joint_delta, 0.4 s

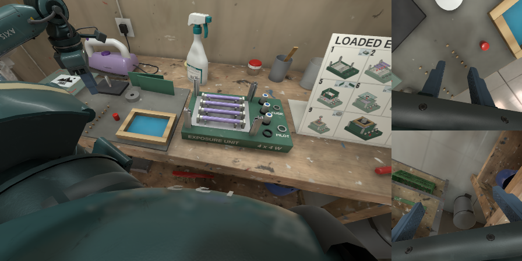R joints 104 92 -82 131 -77 106 -110, 290 -367 163, 1 -1 -100, 49 87 0, 110. L joints 93 110 -82 104 -88 101 -34, 250 578 123, -1 0 -100, -47 -88 1, 37. Torso joints 381. Base. Head 36 50. Camera 92 45 424, 52 38 -77, 59 -81 0

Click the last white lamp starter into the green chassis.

R498501498502497497499500 L497524498350468496498500 T502 B500500500 E499500
